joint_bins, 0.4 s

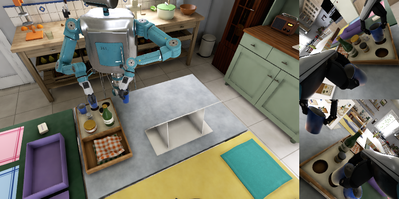R joints 34 25 -41 117 25 -84 25, 461 -92 127, 0 0 -100, 90 44 0, 45, tips 15 15 124, 21 75 125, 4 75 125. L joints 89 47 -104 126 39 -61 72, 436 127 152, 0 0 -100, -92 39 0, 45, tips 15 -14 125, 22 -74 125, 4 -74 125. Torso joints 349. Base. Camera 1211 285 928, -69 1 -73, 0 100 2

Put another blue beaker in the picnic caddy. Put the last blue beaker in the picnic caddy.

127 128 128 127 127 129 128 80 128 128 128 128 128 128 128 128 128 128 128 128 128 128 128 128 81 128 128 128 128 128 128 128 128 128 128 128 128 128
